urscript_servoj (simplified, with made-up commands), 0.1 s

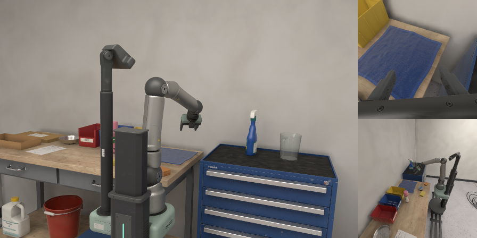R joints 8 0 -6 114 53 40 102, 556 -2 1115, 65 38 -66, 51 -86 0, 77. Torso joints 441. Base. Camera -1157 -579 1446, 93 35 -15, 35 -93 3
servoj([0.1315, -0.0039, -0.0971, 1.9852, 0.9276, 0.7035, 1.7871])
rq_move(76)
set_torso([0.441])
set_base([0.000, 0.000, 0.0000])

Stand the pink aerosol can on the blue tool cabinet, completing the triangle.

servoj([0.0774, -0.0077, -0.0457, 1.9938, 0.9436, 0.6999, 1.7726])
set_base([0.000, 0.000, 0.0001])
